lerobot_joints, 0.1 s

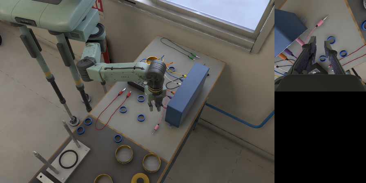R joints 74 112 -76 69 104 -109 53, 690 -350 1039, 2 -5 -100, -80 -60 1, 21. Torso joints 589. Base. Camera 808 -895 1963, -20 54 -82, 95 31 -3
{"j1.pos": 73.9, "j2.pos": 112.3, "j3.pos": -76.3, "j4.pos": 68.8, "j5.pos": 104.0, "j6.pos": -108.9, "j7.pos": 53.1, "grip.pos": 18, "t1.pos": 588.7, "forward.pos": 0.0, "left.pos": 0.0, "turn_left.pos": 0.0}

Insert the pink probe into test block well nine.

{"j1.pos": 74.0, "j2.pos": 112.1, "j3.pos": -77.0, "j4.pos": 67.5, "j5.pos": 103.0, "j6.pos": -108.1, "j7.pos": 60.2, "grip.pos": 18, "t1.pos": 588.7, "forward.pos": 0.0, "left.pos": -0.1, "turn_left.pos": 0.0}
